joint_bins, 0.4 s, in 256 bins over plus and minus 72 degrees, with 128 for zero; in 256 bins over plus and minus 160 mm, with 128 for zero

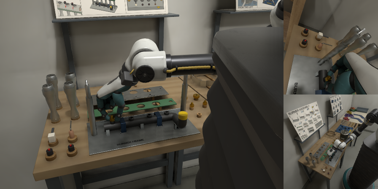R joints -17 26 106 14 -52 16, 363 -362 55, -1 -1 -100, 99 -10 -1, 6, tips 14 32 124, 16 61 125, 6 44 67, -10 40 59, -21 40 54. Torso joints 462. Base. Camera 191 156 393, 13 -89 -44, -99 -14 -2

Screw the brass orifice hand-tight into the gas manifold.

137 148 119 197 120 44 18 128 127 128 128 129 128 128 128 130 128 128 130 128 128 129 128 128 128 128
